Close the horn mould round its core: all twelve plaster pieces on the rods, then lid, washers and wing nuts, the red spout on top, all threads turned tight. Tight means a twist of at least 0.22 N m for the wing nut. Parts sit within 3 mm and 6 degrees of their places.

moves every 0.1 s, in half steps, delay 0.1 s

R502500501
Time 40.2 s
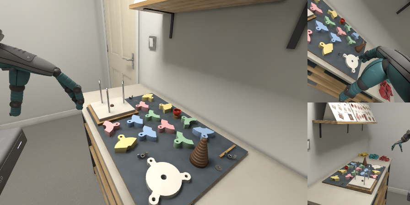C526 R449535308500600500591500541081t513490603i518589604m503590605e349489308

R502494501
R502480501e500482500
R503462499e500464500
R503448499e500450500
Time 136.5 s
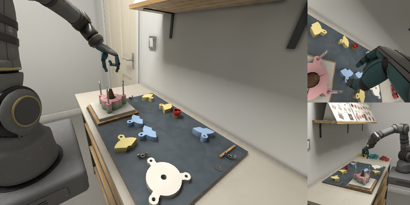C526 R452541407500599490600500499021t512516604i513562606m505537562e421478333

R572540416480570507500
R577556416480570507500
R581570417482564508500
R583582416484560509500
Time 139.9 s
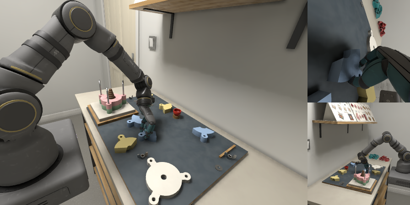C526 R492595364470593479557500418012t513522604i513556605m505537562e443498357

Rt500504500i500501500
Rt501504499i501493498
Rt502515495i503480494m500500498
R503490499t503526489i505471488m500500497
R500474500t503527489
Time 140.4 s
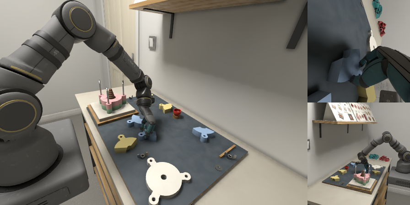C526 R492595364470593479557500418008t513524604i514553605m505537561e443498357

R499444502t501520493i502481493m500500497
R497414503500496500500t501513496i502488496
R493382508500494500500i502487496m500500497
R488362510500492500500t501516494i503484494
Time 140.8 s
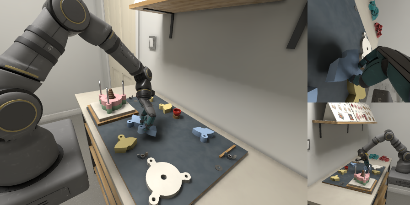C526 R491584365470593479558500419008t513524604i513553605m505537558e441494354

R482350514500488500500t501520493i503481493m500500497
R475350520500484500500t502523491i504478490
R463366535503476499500t503525490i505475489m500500498
R448390553503464497500t503528488i505473487m500500498
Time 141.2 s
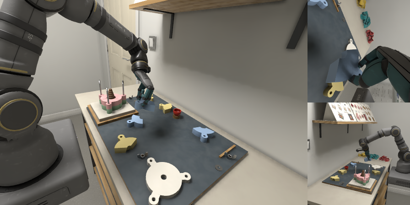C526 R487557368473594477565500424008t513525604i514553605m505537555e434484343

R427424575503450497500t503529487i504472486
R409454592503440497500m500501498
R397480602506434496500m500501499
R391498602508430497500
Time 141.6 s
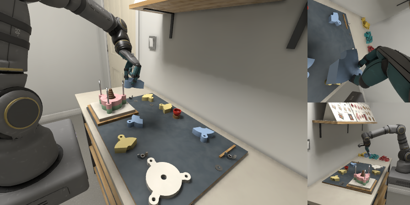C526 R474544382484595472586500448008t512525604i514553605m505538553e427480337

R389512595509428499500
R392524581509432499500
R408532561506442500500
R431536542506456500500
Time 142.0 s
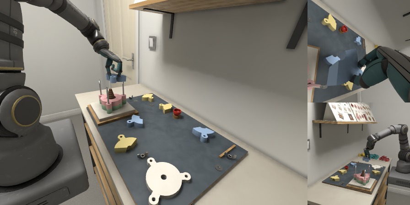C526 R454546399498596473600500491008t511525604i514553605m505538553e421479336

R459530523504472501500
R481520512504486501500t506529487
hold
hold
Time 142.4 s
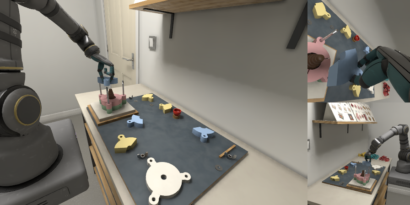C526 R446552404502597475600500508008t512525604i514553605m505538553e419480337

hold
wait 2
R503500499502502501500
R501500498503504499500
R501502496505506498500
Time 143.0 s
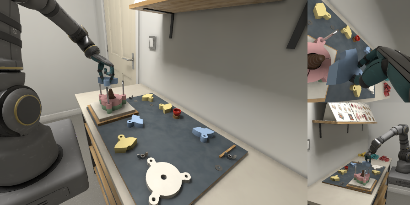C526 R446552404502597475600500508008t512525604i514553605m505538553e419480337

R501504496506508496500
R501508496507508494500
R501514498506508496500
R501528498503506497500
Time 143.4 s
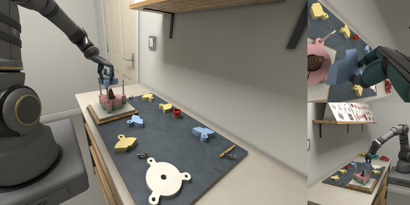C526 R446553404503598478600497503008t512525604i514553605m505538553e419480337

R503544499t506529487i504472486
R503562499496500499500
R503574499496500500500
R501574498496500500500
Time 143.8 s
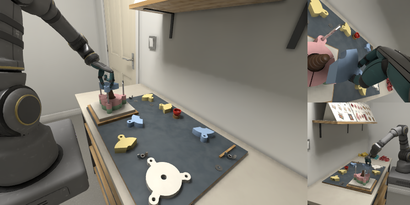C526 R446561404504598479600496500008t514525604i514553605m505538553e419481340

R501566498
R501546498
R501528498
R501512498
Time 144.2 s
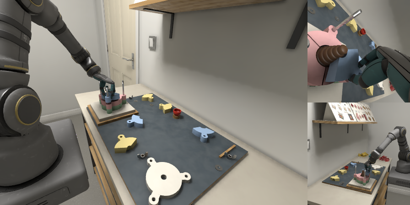C526 R446573403504597476600496501008t514525604i513553605m505538552e418484346

hold
hold
R501498498500492500500
R501498498500484500500
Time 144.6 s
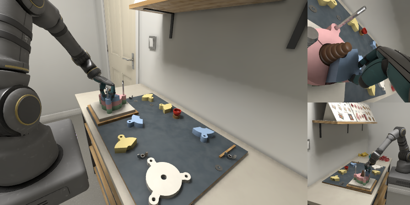C526 R446575403504597477600496501008t514525604i513553605m505538552e418485347

R501498498500486500500
R501500498
hold
hold
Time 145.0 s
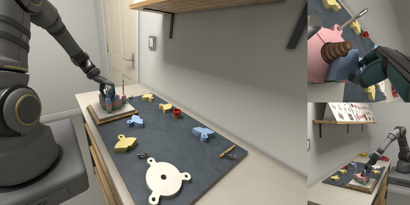C526 R446575403506597477600496508008t515525604i513553605m505538552e418484346

R501498498500494500500
R499498497500488500500
hold
R501500498
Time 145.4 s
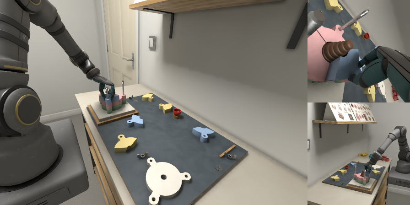C526 R446575403507597477599496512008t515525604i513553605m505538552e418483345

hold
hold
R501502498t501515495i502484494
Rt500501500i500499500
Rt500499500i500501500
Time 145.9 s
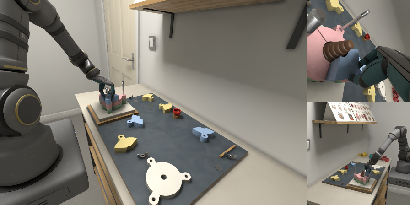C526 R446575403507597477599496513008t515525604i513553605m505538552e418483345

R501496496t501498500i501501500
R503488497t501498500i501501500
R503476499t500497500i500502500
R503458499t499493500i500506500m500498503
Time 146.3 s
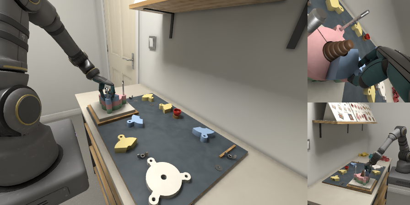C526 R445574403507597477599496513012t515523604i513556606m505538553e418483344

R503438499m500499504
R503418499t498496500m500499508
R503406499m500500508
R512406502i499500500
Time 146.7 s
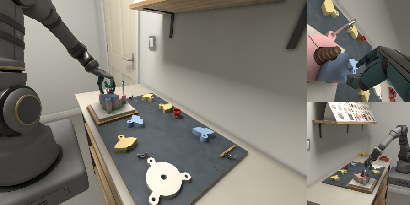C526 R446564403507597477599496513020t514517604i513562606m505537557e419481339

R529412509m500500502
R558426516497504501500
R584440521497506501500
R613458524497508501500
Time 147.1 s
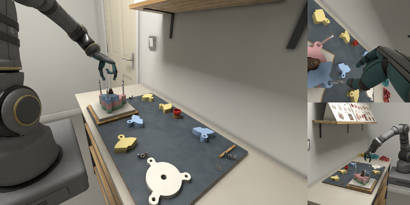C526 R450548405507597477599496513021t513516604i512562606m505536562e420479335

R632470524498508499500
R644480514496510499500
R647484500496510499500
R648488483496510500500
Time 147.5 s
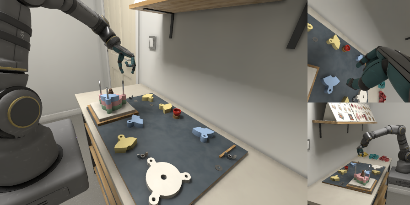C526 R472541409505597474600497507020t513516604i512562606m505536562e425482342

R646492470497510501500
R645498457497510501500
R640502446496512500500
R636510436496512500500
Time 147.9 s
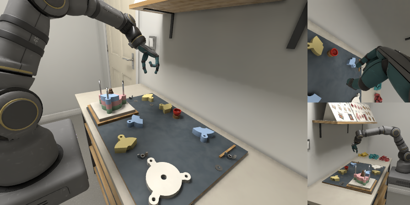C526 R499539405502596471600498500020t513516604i512562606m505536562e434486347

R630520434496512500500
R624536432496512500500
R617552433496512500500
R607572434496512500500
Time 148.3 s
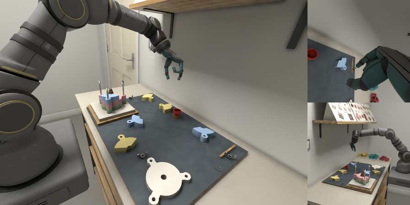C526 R521542394499595469600499493020t513516604i512562606m505536562e445492350

R596588434498512499500
R585600434498512499500
R578608436497510501500
R568612438497508501500
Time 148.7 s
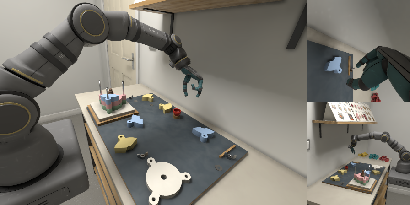C526 R540556382495594466599500485020t513516604i512562606m505536562e456501351

R561612442497508501500
R548598452498506499500
R535582464498506499500
R521558478
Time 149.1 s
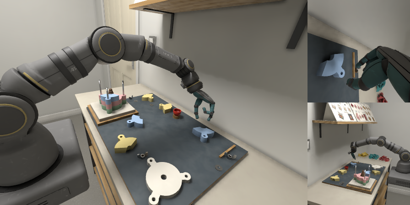C526 R553578369492593464598500479020t513516604i512562606m505536562e465513351

R511536487
R504516495
hold
hold
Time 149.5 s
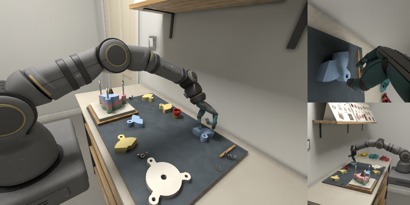C526 R556587366491593464597500477020t513516604i512562606m505536562e468518352

hold
hold
hold
R500498500
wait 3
R500506500
R498516499
